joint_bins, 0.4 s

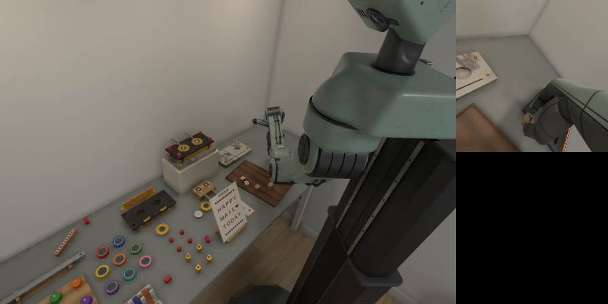R joints 92 36 70 -15 -89 25, 22 -656 115, 5 27 -96, -51 -82 -25, 9, tips 19 36 148, 21 74 150, 8 54 75, -13 52 67. Torso joints 754. Base. Camera 328 411 931, -5 -79 -62, -100 2 5

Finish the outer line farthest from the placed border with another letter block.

154 134 117 181 144 22 0 128 128 128 128 128 128 128 128 128 128 128 128 128 128 128 128
